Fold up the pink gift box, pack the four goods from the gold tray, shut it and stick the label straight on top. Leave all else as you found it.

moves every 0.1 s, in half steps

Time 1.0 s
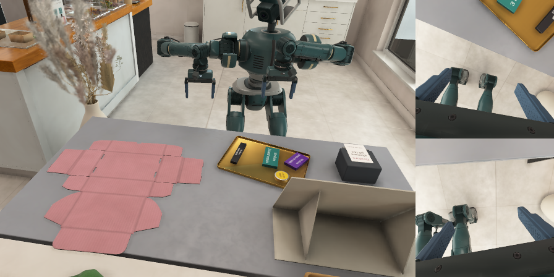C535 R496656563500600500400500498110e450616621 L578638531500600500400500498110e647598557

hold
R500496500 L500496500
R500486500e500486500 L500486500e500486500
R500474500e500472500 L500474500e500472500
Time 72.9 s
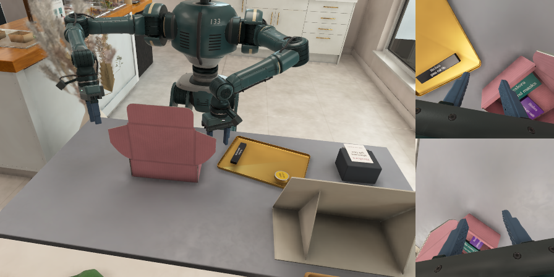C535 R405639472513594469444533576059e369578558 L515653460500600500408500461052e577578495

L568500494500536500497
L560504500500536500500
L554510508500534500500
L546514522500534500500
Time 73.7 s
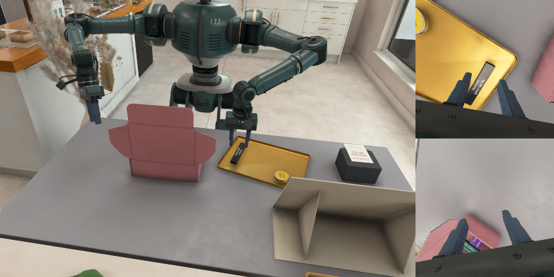C535 R405639472513594469444533576059e369578558 L534660472500600500401500516046e596579503

L517532561500534500497
L515530559502534501500
L513526552502530501500
L509514532500518500500
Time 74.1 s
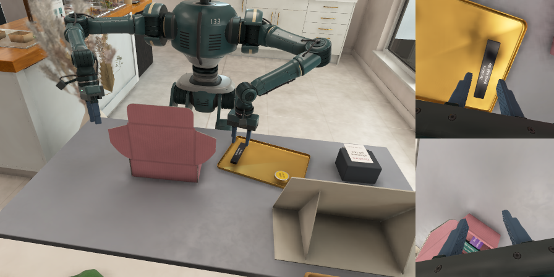C535 R405639472513594469444533576059e369578558 L537667484500600500408500538043e602582507

L503504510
hold
hold
L498528503e489504492
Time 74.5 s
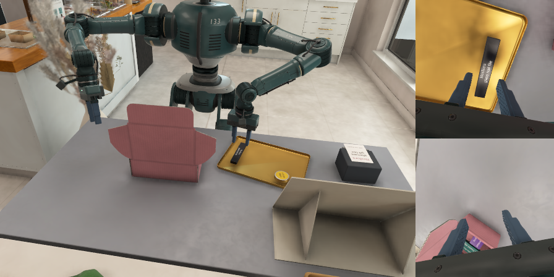C535 R405639472513594469444533576059e369578558 L537667484500600500408500539043e602582508

L496556505500498500500e484516488
L496558502e481528488
L499544502
L499526502
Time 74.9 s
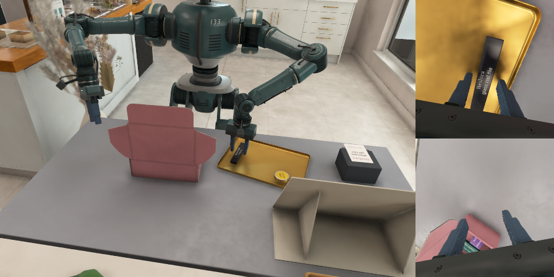C535 R405639472513594469444533576059e369578558 L536679485500600500408500539043e599586505

L500512500
L500504500
hold
L500500500500500500497
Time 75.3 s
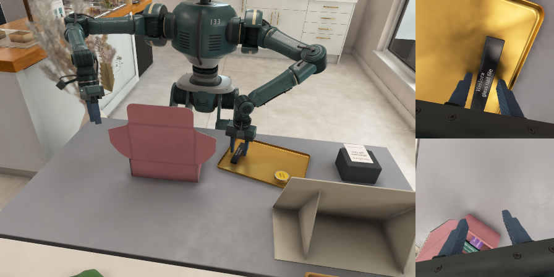C535 R405639472513594469444533576059e369578558 L536680485500600500408500538043e598587505

hold
L500500500500500500497
hold
L500500500500500500497
